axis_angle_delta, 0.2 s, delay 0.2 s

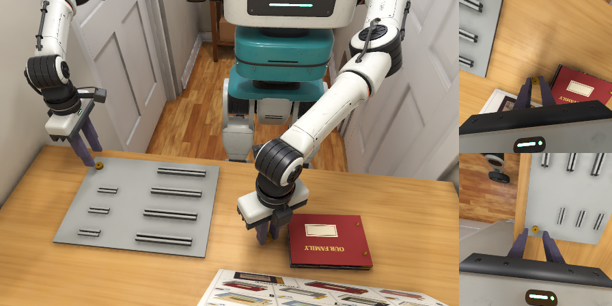R 400 -491 61, 0 0 -100, 100 -2 0, 40. L 581 -28 32, 0 0 -100, -50 87 0, 21. Base. Camera 902 -75 686, -65 -7 -76, -8 100 -2

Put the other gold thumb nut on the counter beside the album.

right position: 0.0 0.0 0.0
left position: 0.7 6.3 4.0; rotation: 0.00 0.01 1.00 39.0; gripper: 1.3
base: 0.0 0.0 0.0
